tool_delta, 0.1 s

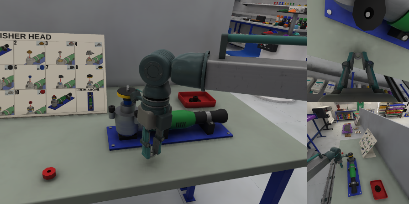R 20 363 454, 0 100 0, 79 0 61, 22. Base. Camera 403, 3 44 90, 100 -7 0

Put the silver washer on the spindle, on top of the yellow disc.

R500500433500500500496 B500500500
